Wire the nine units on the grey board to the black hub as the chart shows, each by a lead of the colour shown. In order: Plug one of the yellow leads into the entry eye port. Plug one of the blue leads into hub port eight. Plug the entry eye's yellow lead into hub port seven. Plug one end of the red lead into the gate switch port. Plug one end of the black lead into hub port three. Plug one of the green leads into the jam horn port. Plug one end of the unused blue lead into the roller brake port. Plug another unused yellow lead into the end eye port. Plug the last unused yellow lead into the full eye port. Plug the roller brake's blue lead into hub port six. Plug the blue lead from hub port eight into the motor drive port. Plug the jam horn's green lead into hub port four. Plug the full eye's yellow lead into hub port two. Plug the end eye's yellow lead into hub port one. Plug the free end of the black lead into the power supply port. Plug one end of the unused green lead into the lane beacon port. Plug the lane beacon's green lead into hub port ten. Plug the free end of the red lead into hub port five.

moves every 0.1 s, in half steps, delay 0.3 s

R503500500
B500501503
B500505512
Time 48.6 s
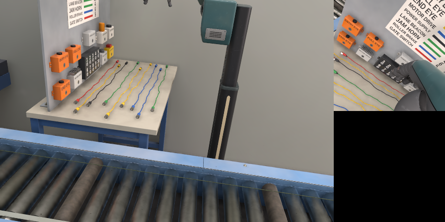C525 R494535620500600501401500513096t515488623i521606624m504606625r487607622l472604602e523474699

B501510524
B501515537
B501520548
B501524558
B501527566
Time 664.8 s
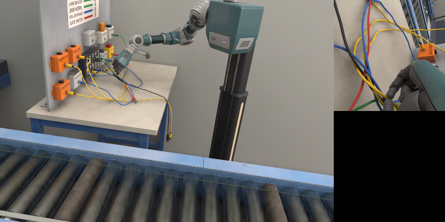C525 R442640657450586506488500401000t518537607i519552608m507544566r490541558l479540552e539590713

R522480484502510504500m500501499r499502499l500501499
R530472480502512507500
R531468479502514507500
R530468480502514507500
R532470481502514507500
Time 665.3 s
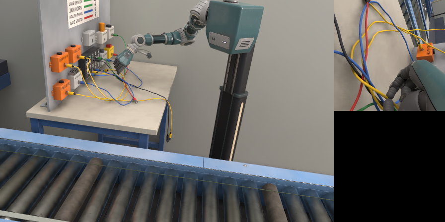C525 R445638655449585509483500401000t518537607i519552608m507545563r490543556l478542551e544591713

R533470483502514507500
R532470484502514507500
R533470487502514507500
R534468491502514507500
R534468495502514507500
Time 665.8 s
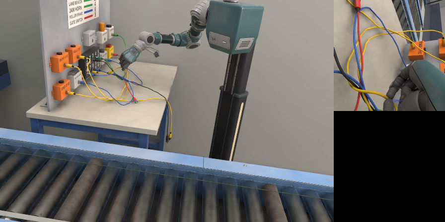C525 R453630650445582517471501404000t518537607i519552608m507545563r490543556l478542551e553595710

R533470503502514507500
R532472507502512507500
R527478511504510505500
R520484510502508504500
R509492504
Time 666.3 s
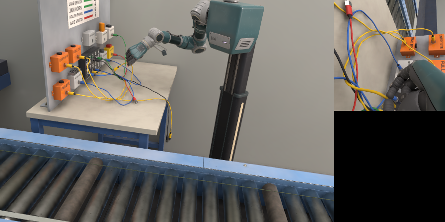C525 R461622650443578525459500409000t518537607i519552608m507545563r490543556l478542551e563599706

R503496500500502500500
hold
hold
R501500498
hold
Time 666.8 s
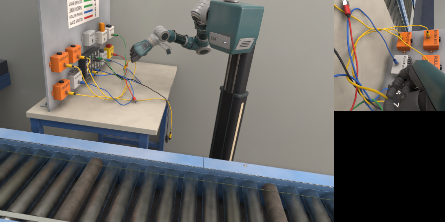C525 R464619652443577529455500411000t518537607i519552608m507545563r490543556l478542551e566600705

hold
hold
hold
hold
hold
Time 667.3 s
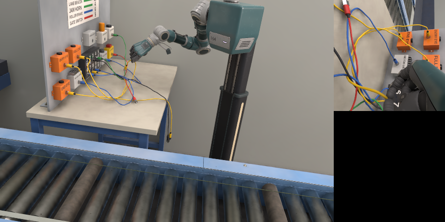C525 R464619652443577529455500411000t518537607i519552608m507545563r490543556l478542551e566600705

hold
hold
hold
hold
hold
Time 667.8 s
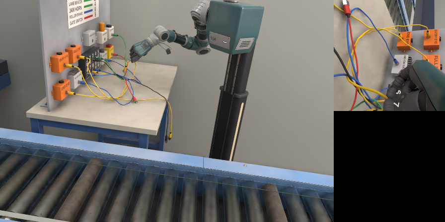C525 R464619652443577529455500411000t518537607i519552608m507545563r490543556l478542551e566600705

hold
hold
hold
hold
hold
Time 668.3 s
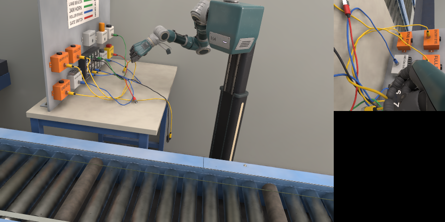C525 R464619652443577529455500411000t518537607i519552608m507545563r490543556l478542551e566600705

hold
hold
hold
hold
hold
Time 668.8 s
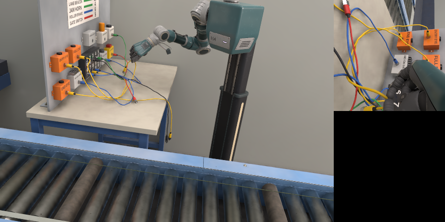C525 R464619652443577529455500411000t518537607i519552608m507545563r490543556l478542551e566600705

hold
hold
hold
hold
hold
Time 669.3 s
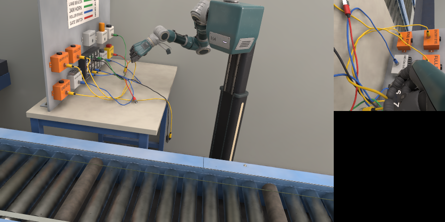C525 R464619652443577529455500411000t518537607i519552608m507545563r490543556l478542551e566600705

hold
hold
hold
hold
hold
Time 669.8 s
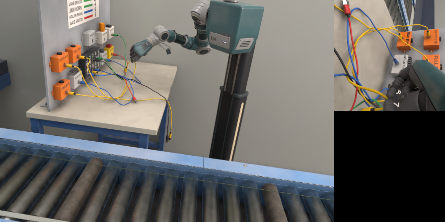C525 R464619652443577529455500411000t518537607i519552608m507545563r490543556l478542551e566600705

hold
hold
hold
hold
hold
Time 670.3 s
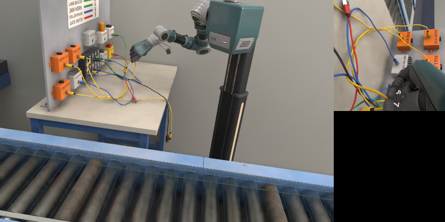C525 R464619652443577529455500411000t518537607i519552608m507545563r490543556l478542551e566600705

hold
hold
hold
R502502507500506500500
R503504515500514500500
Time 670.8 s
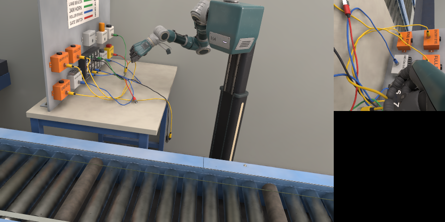C525 R464619652443577529455500411000t518537607i519552608m507545563r490543556l478542551e566600705

R506508525500522500500
R509510532502528501500
R511512536502530501500
R511512536500532500500
R511512538501532498500
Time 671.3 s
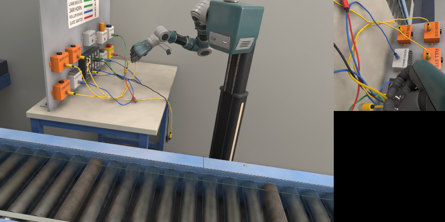C525 R465620657446577535445500416000t518537607i519552608m507545563r490543556l478542551e571603701

R511512538503532500500
R512512537502530501500
R513514535500530500500
R515514534500532500500e515514471
R515514534502532501500e511504486
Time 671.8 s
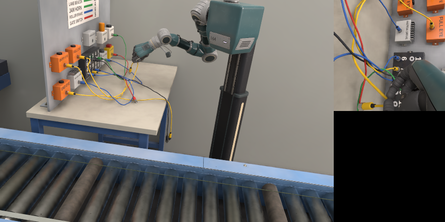C525 R468623668458577549424500435000t518537607i519552608m507545563r490543556l478542551e578609691

R516514535503532500500e508498499
R519516535503530500500e506494505
R520516533500530500500e506494505
R519516532500532500500e504494505
R519516532502532501500e500494507
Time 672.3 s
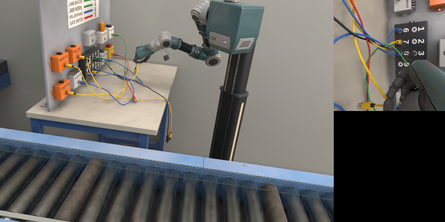C525 R472627678474577559409500459000t518537607i519552608m507545563r490543556l478542551e581610687

R518518529503532500500e498496509
R518522529501530498500e497496508
R518524526500530500500e494500505
R516532522500532500500e493510492
R512534514502532501500e484516488
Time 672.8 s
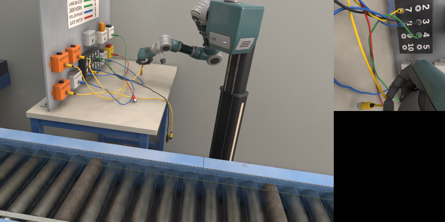C525 R478632686491577564401500486000t518537607i519552608m507545563r490543556l478542551e582609689

R505538504503530500500e474518488
R499540494501528498500e470524480
R496540489500522500500e474524475
R497540485500514500500e481516488
R496538482e485508496
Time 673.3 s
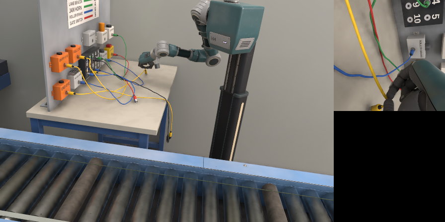C525 R481641691508576564401500513000t518537607i519552608m507545563r490543556l478542551e577613686

R495536481e489508494
R495530484e491504498
R498522486e491500506
R499510492e494496508
Re496498505
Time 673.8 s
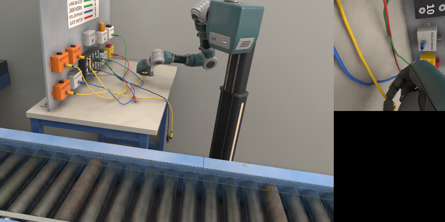C525 R480651687514576563402500522000t518537607i519552608m507545563r490543556l478542551e574616683

hold
hold
hold
hold
hold
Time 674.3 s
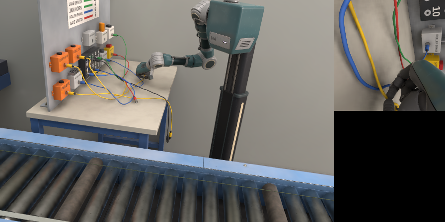C525 R480653686514576563402500522000t518537607i519552608m507545563r490543556l478542551e573616684

Rt501504497i501497497m500500501r500500501l500499501
Rt500498499i500505499m500500504r500498504
Rt500492500i499512500m499499509r500497508l501497505
Rt499490500i498514500m499498508r500498505l501498505
Rm500499507
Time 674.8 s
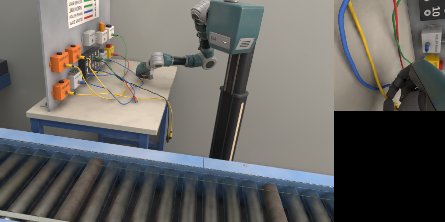C525 R480653686514576563402500522000t518537606i519552608m507545563r490543556l478541551e573616684

Rt500496500r500500502
Rl501500502
Rr500500502
Rr500500502
Rr500500502l500500502
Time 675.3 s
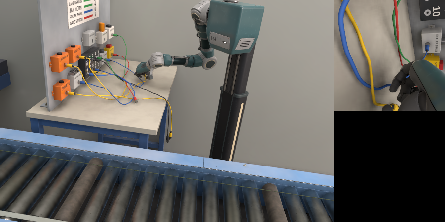C525 R480653686514576563402500522012t517528606i517567608m506543574r490540563l478539556e573616684

R501494498
R500486500
R500476507
R501466518504500501500
R502464547511500498500
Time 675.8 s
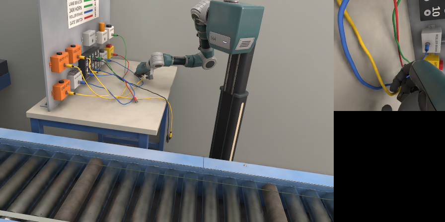C525 R480653686514577563402500522013t518527606i517567608m507543574r490540566l479539559e573615684

R502472580518500496500
R502484590519500495500
R503494575516500495500e505472536
R502498544511500498500
R501500516
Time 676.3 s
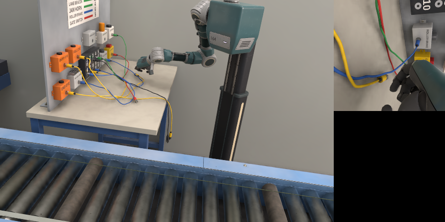C525 R480645698515570569402500522013t518527606i517567608m507543574r490540566l479539559e574611691

hold
hold
hold
hold
hold
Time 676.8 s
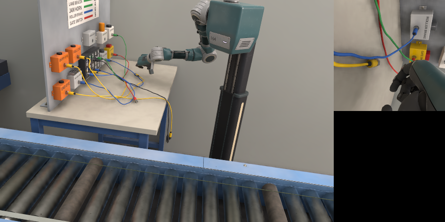C525 R480645707516566574402500522013t518527606i517567608m507543574r490540566l479539559e574608694

R498500499
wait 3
R498500496500492500500
R495500494500484500500
R492500491500476500500
R488500489500470500500
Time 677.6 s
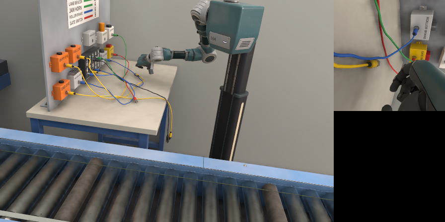C525 R479645707516566574402500521013t518527606i517567608m507543574r490540566l479539559e575608694

R486502489500466500500
R486502489500466500500
R484502491500466500500
R484502491500464500500e505454539
R486506492500464500500
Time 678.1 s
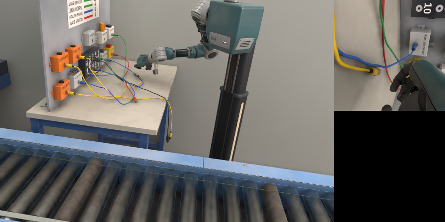C525 R476645705498566575400500497013t518527606i517567608m507543574r490540566l479539559e578600701

R486506492500466500500e509466522
R486508492500466500500e513478510
R487508490500466500500e507476513
R489512494498466499500e505474516
R488514496498466499500e502478514
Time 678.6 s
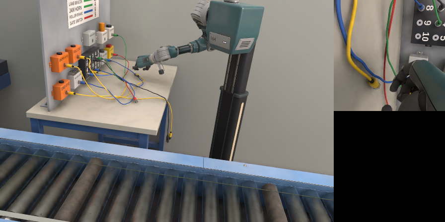C525 R471646703475565571406500466013t518527606i517567608m507543574r490540566l479539559e581591707

R488518499499472502500e497486510
R491522498500482503500
R496526499500492500500
R501526498
R508518503500506500500
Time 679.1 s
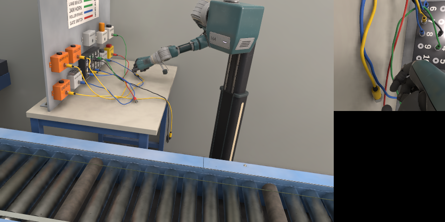C525 R467650702456566561419500442013t518527606i517567608m507543574r490540566l479539559e581587710

R516512509500514500500
R520504513500518500500
R520502513500520500500i500499500
R520500513500520500500
R519502512500518500500
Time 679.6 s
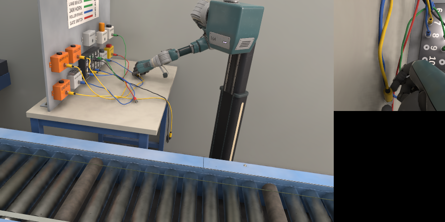C525 R469655703459566563416500445013t518527606i517567608m507543574r490540566l479539559e584591706

R514504505
R504508498503504500500
hold
hold
R500500497500500500500
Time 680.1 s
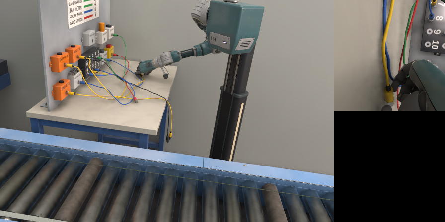C525 R474656706467566568410500457013t518527606i517566608m507543574r490540566l479539559e587595701

hold
Rt500502500i500497500
R503500492t500505500i501495500
R504498488
Ri501495500
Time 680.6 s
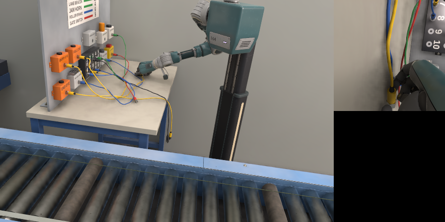C525 R474657706468565568410500457013t518527606i517566608m507543574r490540566l479539559e587596700

Rt500502500i500495500
R500500497i500495500
Rt500499499i500498499
Rt500505497i501493496m500500498r500500498l500500498
Rt501511495i502489494m500500497r500500497l501500497
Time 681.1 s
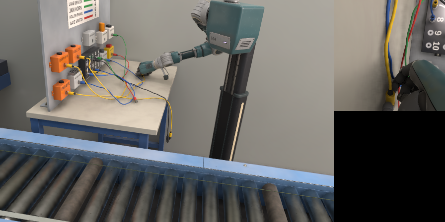C525 R474657705468566568410500457005t517532606i518560608m507543574r490540566l479539559e588596700

Rt501512495i502489494m500500497
Rm500500497r500500497l501501497
Rt501512494i502488494m500500497r500500497
Rm500500497l501501498
Rr500500498l500500498
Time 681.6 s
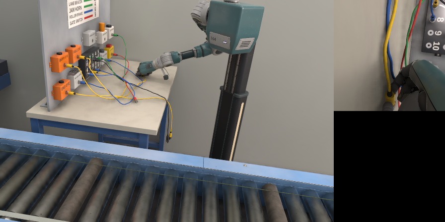C525 R474657705468565568410500457003t518533606i518558608m507543571r490540563l479539557e588596700

Rt501509495i502492495m499500500r500501500l501500500
Rt500503498i500499498m500500502r500500502l500499503
Rt500498500i500505500m500501504r500500504l500499504
Rt500497500i499505500m500501504r500500505
Ri499505500m500501503r500500502l500500502
Ri500502500m500500502r500500502l500500502
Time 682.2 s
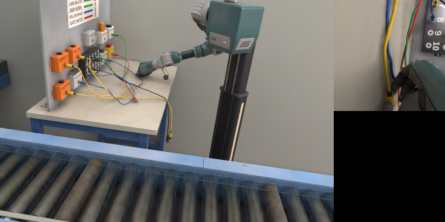C525 R474657705468566568410500457003t518533606i518559608m506543569r490541562l479539556e588596700

R501500496
R502500494i500499500m500499501
R503502490
R504504488m500500501
hold
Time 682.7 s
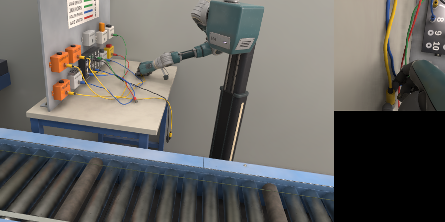C525 R474657705468565568410500457009t517530606i518564608m506544573r490540566l479539559e588596699

hold
hold
Rt501501500
R500502497t501505500i501495500
R500500497
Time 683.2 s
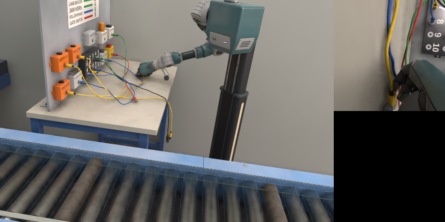C525 R475657703467565568410500457009t517530606i518564608m507544574r490540566l479539559e588597698

Rt500504500
R500500500t500499500i500499500
Rt500502498i500495498m500500499r500500499l500500499
Rt501507496i502491495m500500497r500500497l501500497
Rt501510495i502490494
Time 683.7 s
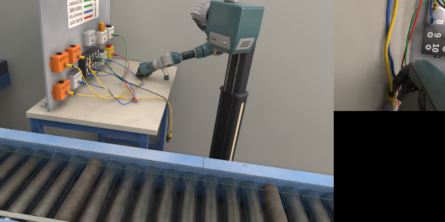C525 R475657703467566568410500457004t517533607i518561608m507544574r490540566l479539559e588597699

Rt501506498i501494497m500500497r500500497l501501497
Rt500504498i500495498m500500497r500500497l501501497
Rm500500497
Rt500505498m500500497r500500497l500500498
Ri501494498m500500497r500500497l500500498
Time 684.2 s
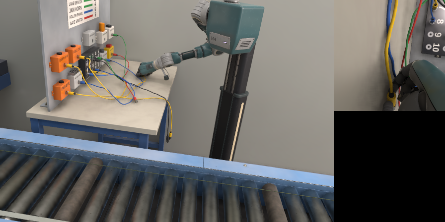C525 R475657703468566568410500457003t518534606i518559608m507544570r490540562l479540555e588597699

hold
R498492496t501509496i502491495m500500497r500501498l500501499
R496476492t502514493i503486492m500501498
R491450486507496498500t502515492i503485491m500501498l500501499
R484426475518490493500m500501498r499501498l500501499
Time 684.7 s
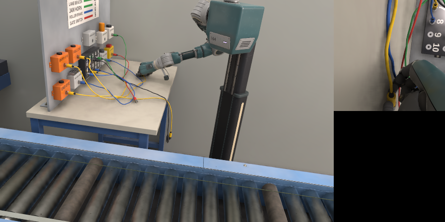C525 R475656703468566568410500457003t517534606i518559608m507544566r490540558l479540553e588597699

R478414463526486489500t502516492e459472544
R474412455527484488500r500501499l500501499e457496523
R470416447527480488500r500501499e449506517
R466418442525478487500e427494530
R460424437522476484500
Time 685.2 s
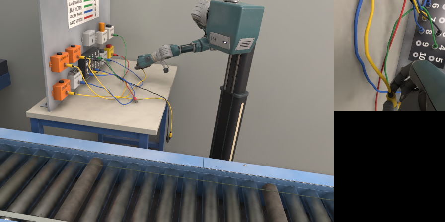C525 R470638697465557575414513450002t518535606i519558608m507545563r490542556l478542551e582592706

R455432433518476483500
R451442430514474485500
R447448427510470487500
R443460426504466488500t502516491i503484490r500501500
R439472428501466488500t503519489i504482488
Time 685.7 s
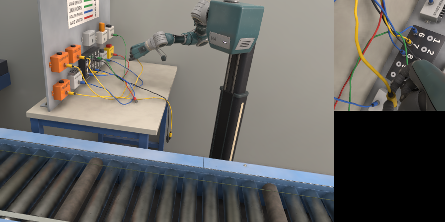C525 R460619681455548576429533437002t518535606i519558608m507545563r490543556l478542551e557588715

R438486433497466490500t503522486i504479485
R439496435494466491500t503525483i505477482e423462502
R441504442493464492500t504526482i506475480e438460503
R438508450491464496500t504523482i505481483e447462500
R435512460490464497500
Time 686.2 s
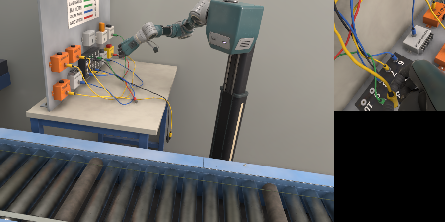C525 R443613663439552560455540420000t518540603i520551604m507546562r490543556l478542551e532579717

R432514471490464497500t504526480i505478482
R431514482490464497500i506477481
R429514491490466500500t505527478i506476479
R440510497492474501500t505528476i506475477
R460506500i507474476
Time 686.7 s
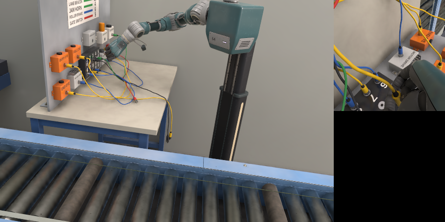C525 R425617653426558534484535408000t518542605i520551606m507546562r490543556l478542551e519568716

R477504500t505527477i506475478
R487502500t504524481i505477481m500500499r500500499
R494500501t504521484i505479484
Rt504522483i505479483m500500501
hold
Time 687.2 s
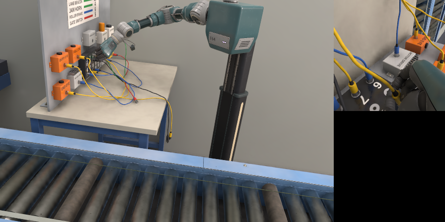C525 R414619652423559524495531405000t518543606i519551607m507545562r490543556l478542551e511560715

hold
hold
hold
hold
R506498499
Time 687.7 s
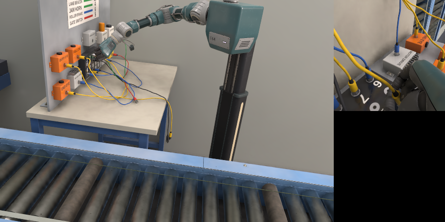C525 R414619652423559524494531405000t518542607i519551608m507546562r490543556l478542551e511560715

hold
hold
hold
R522498497
R542498497499502502500
R563500500496514502500
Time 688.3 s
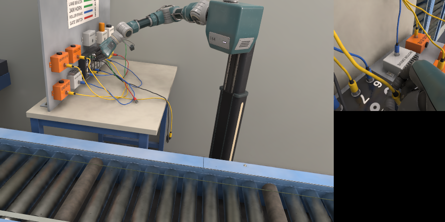C525 R414619652423559524494531405000t518542607i519551608m507546562r490543556l478542551e511560715

R573498503495530504500
R574498509495538504500
R571498519493540502500
R564498531492540504500
R561500542494540505500t505525479i506477479
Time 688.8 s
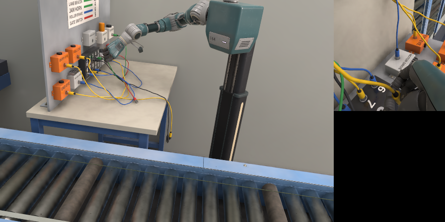C525 R429619653427558535478528406000t518542607i519551608m507546562r490543555l478542551e526576717

R558504549495540504500t505527476i506475476
R554506554495540504500t506529473i507473473
R552510557494540505500
R551514559494538505500
R551520562494538505500t506527475i507474475
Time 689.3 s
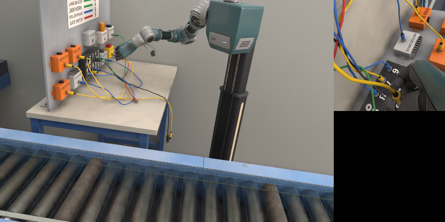C525 R445619666441559554446520419000t518542607i519551608m507546562r490543555l478542551e546591713

R553528566494540505500t505525478i506475478
R555534567495540506500t504522482i505478482e584526463
R556536568495538506500
R558542569494538508500
R558550569494540508500
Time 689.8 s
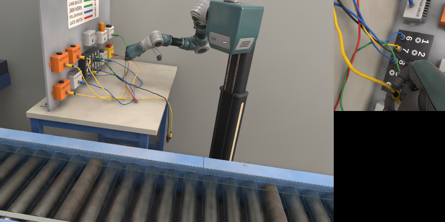C525 R459626683460561568420512441000t518543607i519551608m507546562r490543555l478542551e568600705

R556560568494538508500
R550570560492536507500
R532588537492532507500e522524454
R512598514495526506500e493520480
R500578500499514504500e484512498
